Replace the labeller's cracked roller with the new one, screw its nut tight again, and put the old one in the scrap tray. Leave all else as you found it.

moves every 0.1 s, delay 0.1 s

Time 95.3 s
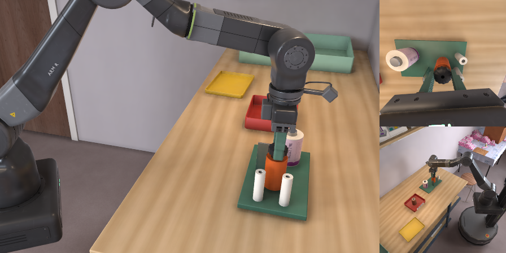C530 R551622432500600500483500402040e465530442

R499500500500548500500
R499500501500558500500
R499500501500559500500
R499500501500560500500
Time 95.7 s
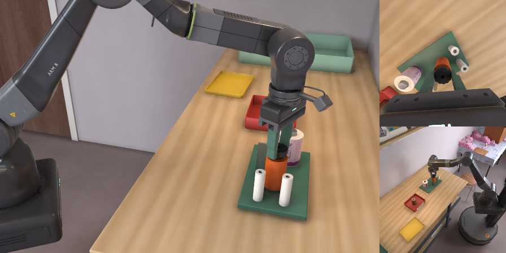C530 R551622432500600500425500434040e465530442

R499500500500560500500
R499500500500560500500
R499500500500560500500
R499500500500560500500
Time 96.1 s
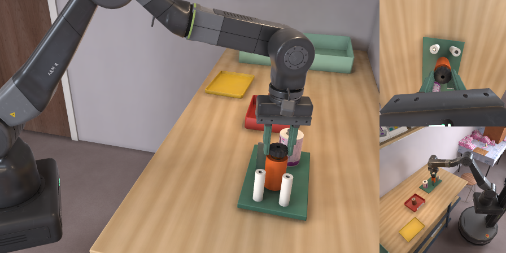C530 R551622432500600500404500529040e465530442

R499500500500560500500
R499500500500560500500
R499500501500560500500
R499500501500560500500
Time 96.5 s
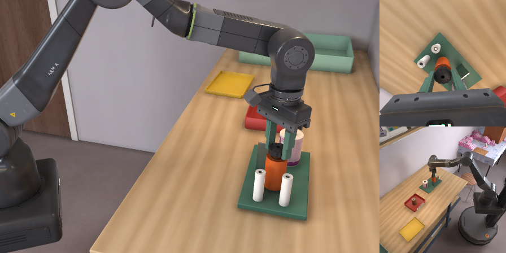C530 R551622432500600500463500593040e465530442

R499500501500560500500
R499500500500559500500
R499500500500559500500
R499500500500560500500
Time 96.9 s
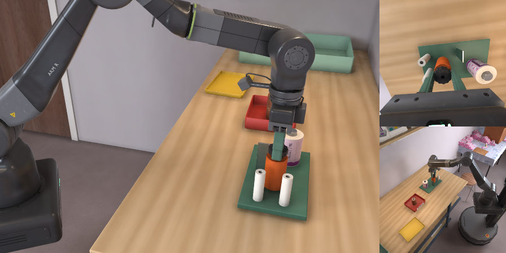C530 R551622432500600500549500587040e465530442

R499500500500560500500
R499500501500560500500
R499500501500560500500
R499500501500560500500
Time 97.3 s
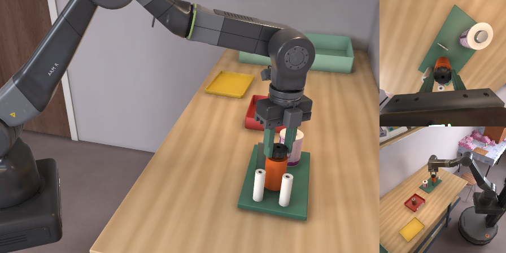C530 R551622432500600500599500516040e465530442

R499500500500560500500
R499500500500560500500
R499500500500560500500
R499500501500560500500
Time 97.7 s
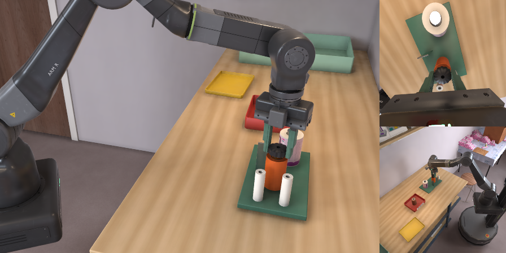C530 R551622432500600500574500433040e465530442

R499500501500556500500
R499500501500535500500
hold
R499500500500502500500
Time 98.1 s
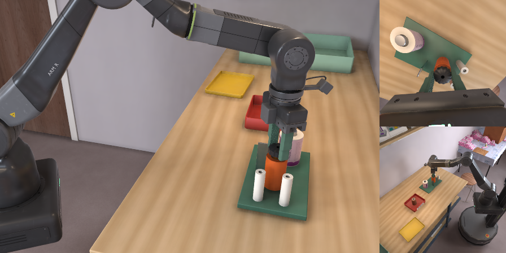C530 R551622432500600500530500404040e465530442

hold
hold
R499500501500499500515
hold
hold
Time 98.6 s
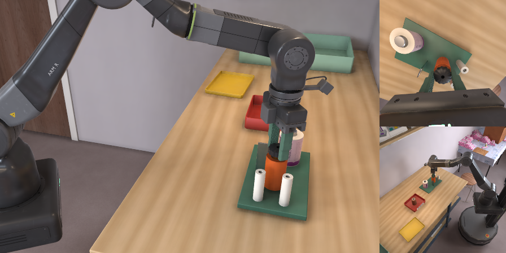C530 R551622432500600500529500404043e465530442

hold
R499498500500496500500
R499498500500475500500
R499499500500453500500
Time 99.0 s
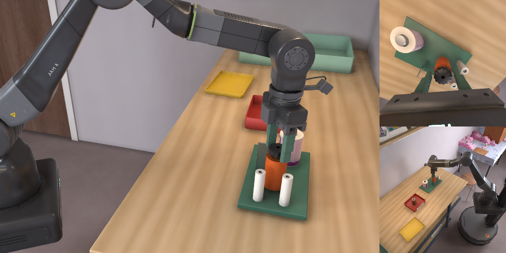C530 R551622432500600500544500410055e465530442

R499499500500442500500
R499499500500440500500
R499499500500440500500
R499499500500440500500
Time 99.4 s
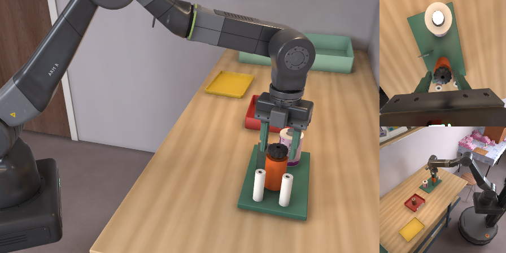C530 R551622432500600500594500466055e465530442

R499499500500440500500
R499499500500440500500
R499499501501441500500
R499499501501441500500
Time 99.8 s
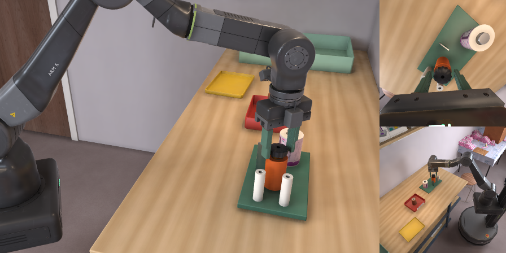C530 R551622432500600500585500552055e465530442

R499499500500440500500
R498499500500440500500
R498499500500440500500
R499499500500440500500
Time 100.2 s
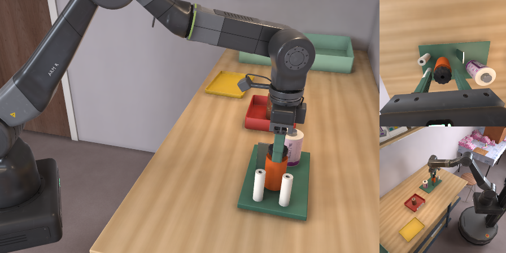C530 R551622432500600500513500599055e465530442

R499499500500440500500
R499500501500440500500
R499500501500440499500
R499499500500441499500
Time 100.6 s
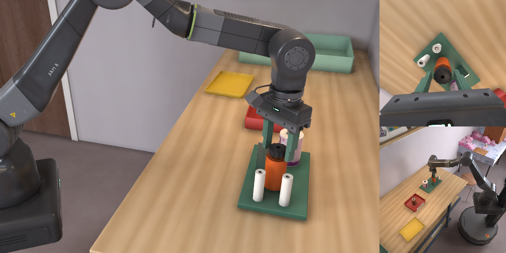C530 R551622432500600500423500563055e465530442

R499498500500441500500
R499499500500440500500
R499500500500440500500
R499499500500440500500
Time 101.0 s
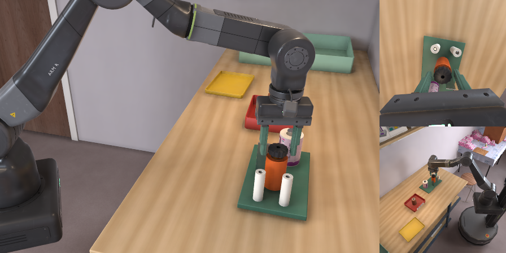C530 R551622432500600500400500491055e465530442

R499499500500440500500
R499499501500440500500
R499499501500440499500
R499499500500445499500
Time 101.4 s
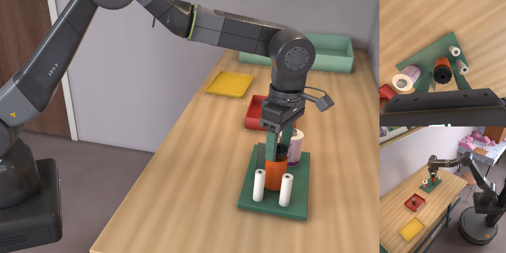C530 R551622432500600500445500416055e465530442

R499499500500466500500
R499499500500487500500
hold
hold
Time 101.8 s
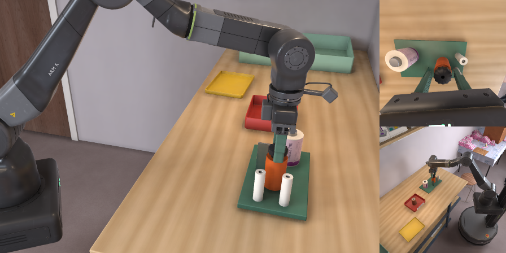C530 R551622432500600500485500401055e465530442

R499499500500501500460
R499499500500501500460
R499499501500500500460
R499499501500500500460
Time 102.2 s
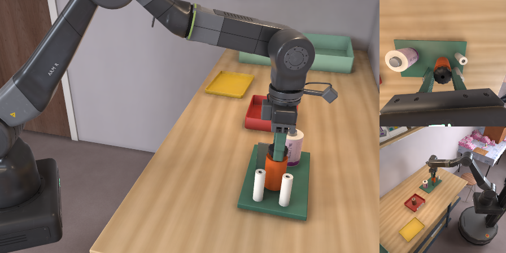C530 R551622432500600500484500401041e465530442

R499499500500503500500
R499499500500519500500
R499499500500536500500
R499499500500544500500
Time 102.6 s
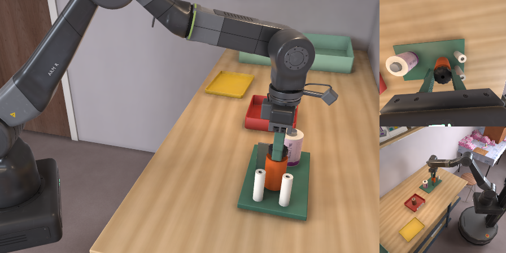C530 R551622432500600500458500409040e465530442

R499499500500545500500
R499499500500545500500
R499499500500545500500
R499499500500546500500
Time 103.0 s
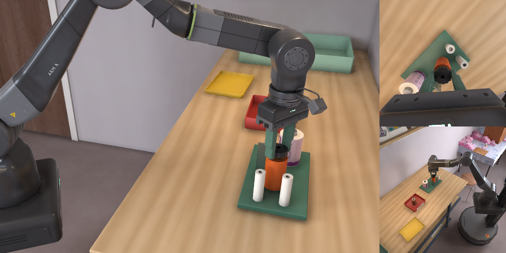C530 R551622432500600500410500455040e465530442

R499499500500545500500
R499499500500540500500
R499499500500535500500
R499499500500533500500
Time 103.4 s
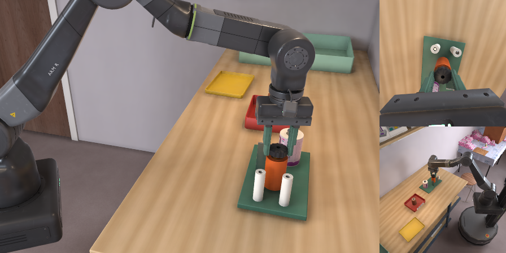C530 R551622432500600500401500514040e465530442

R499500500500533500500
R499500500500533500500
R499500500500531500500
R499500500500521500500
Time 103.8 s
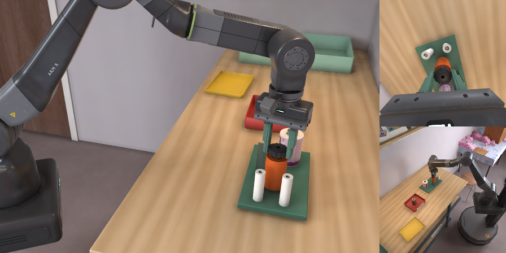C530 R551622432500600500418500557041e465530442

hold
hold
R500499501500502500539
hold
hold
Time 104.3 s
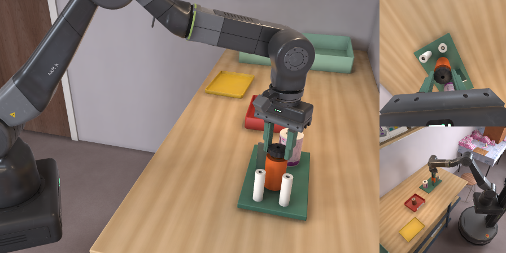C530 R551622432500600500422500562040e465530442

hold
hold
R498499500
R498498500
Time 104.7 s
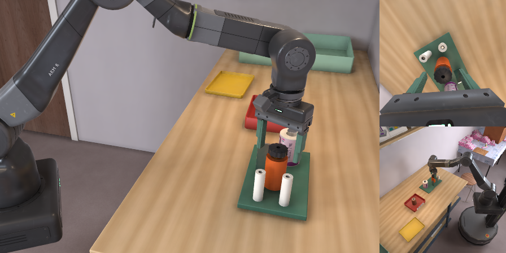C530 R552622432500600500422500563080e465530442

R499489500
R498478500500501499500
R493469501502505495500
R487465502504511490500
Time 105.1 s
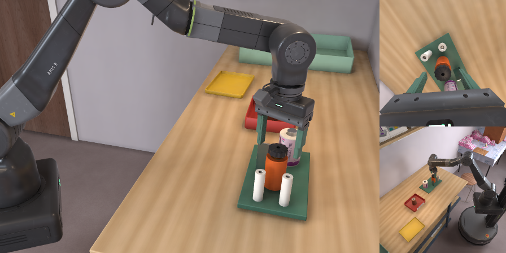C530 R551618432500600500423500564080e464529442

R480470502506517485500
R476480503508521482500
R475485502509523481500
R475485502508523481500
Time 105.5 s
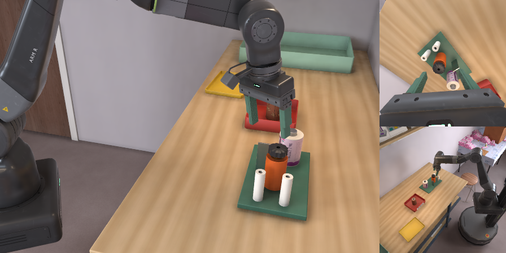C530 R544606432521597507441508580080e445515440

R476486501508522482500
R477487501508520483500
R482489501506516486500
R487492501504511490500
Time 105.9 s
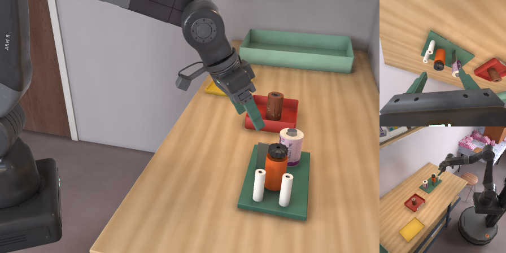C530 R534600433549587507473508596080e424506439

R493496500
hold
R500500500500500500500
hold
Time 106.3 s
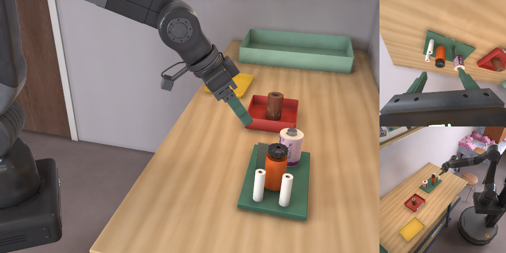C530 R531598433557582505483507598080e417504439

hold
hold
hold
hold
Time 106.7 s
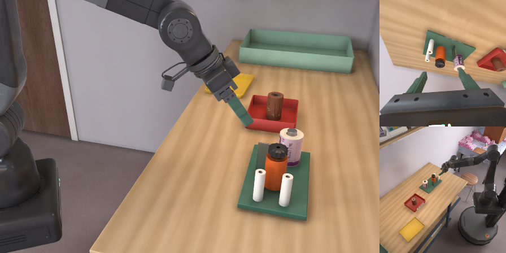C530 R531598433557582505483506598080e417504439

hold
hold
hold
hold
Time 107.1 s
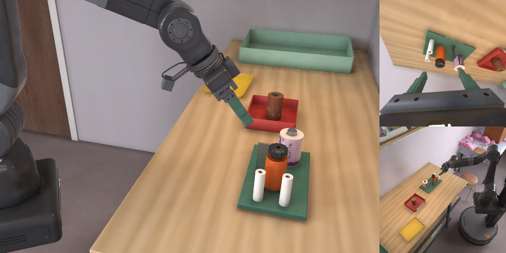C530 R531598433557582505483507598080e418504439

done
